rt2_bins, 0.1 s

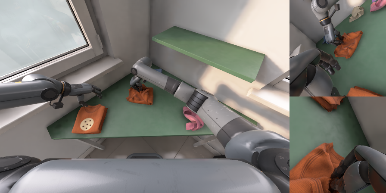R 589 44 838, 0 -31 -95, 7 95 -31, 0, tips 14 35 124, 24 50 125, 6 52 125, -13 48 121. L 418 288 952, 0 -1 -100, -72 70 -1, 62, tips 17 -7 123, 27 -86 125, 6 -86 125, -16 -86 121. Base. Head 0 54. Camera 123 0 1401, 58 0 -81, 0 -100 0

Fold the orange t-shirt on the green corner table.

0 128 130 128 127 128 128 255 128 128 128 128 128 128 128 128 128 128 128 128 128 128 128 128 128 128 89 128 128 128 128 128 128 128 128 128 128 128 128 128 128 128 128 128
